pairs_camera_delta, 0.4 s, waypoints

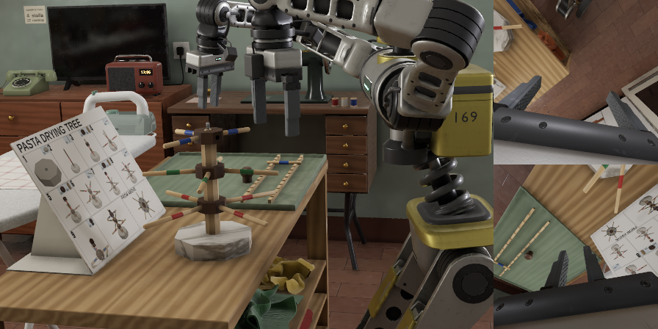R -88 -144 1898, -7 93 35, -70 21 -69, 27. L 47 -69 1335, 4 97 24, 40 21 -89, 110. Base. Camera 1391, -4 -97 -24

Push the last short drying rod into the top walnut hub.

R: position x=+11 y=-21 z=+94 rotation rx=-2.8 ry=+29.0 rz=+9.2 grip=+2 | L: position x=+0 y=+0 z=+0 rotation rx=-0.1 ry=+0.0 rz=+0.0 | base forward=+0 left=+0 turn_left=+0.0
